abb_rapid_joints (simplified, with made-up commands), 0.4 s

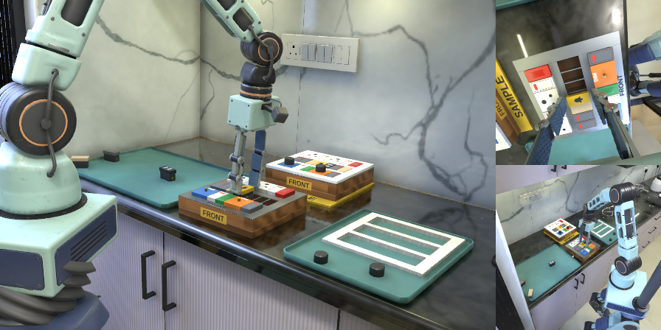R joints 41 20 -7 115 10 48 -118, 332 -289 75, 4 9 -100, -89 45 1, 51. Torso joints 334. Base. Camera -719 -489 421, 94 18 -28, 19 -98 3
MoveAbsJ [40.9,20.0,-7.2,114.7,10.1,48.1,-117.7], v10, fine, tool0;
g_MoveTo 51.3;
Set_torso [333.7];
Set_base [0.0,0.0,0.0];

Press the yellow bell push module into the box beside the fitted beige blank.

MoveAbsJ [35.6,18.3,-8.8,116.0,3.9,46.5,-109.6], v60, fine, tool0;
